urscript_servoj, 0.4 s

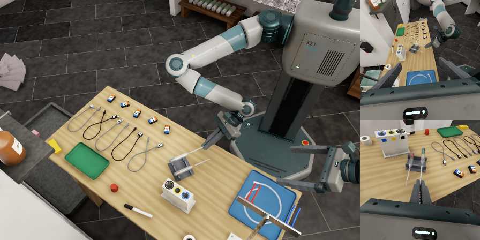R joints 73 49 -104 135 -152 109 128, 533 -332 65, 53 -46 -71, -66 -75 0, 3. L joints 66 22 -40 91 98 -87 143, 632 -15 310, -9 -79 -61, -99 13 -1, 128. Torso joints 667. Camera 1141 -159 1133, -53 -26 -81, -41 91 -2
servoj([1.2797, 0.8491, -1.8212, 2.3500, -2.6497, 1.9040, 2.2410]) # right
rq_move(249) # right
servoj([1.1454, 0.3836, -0.6971, 1.5954, 1.7085, -1.5107, 2.5011]) # left
rq_move(0) # left
set_torso([0.667])

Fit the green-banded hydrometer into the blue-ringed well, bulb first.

servoj([1.3062, 0.8597, -1.8333, 2.3520, -2.6487, 1.8729, 2.2810]) # right
rq_move(255) # right
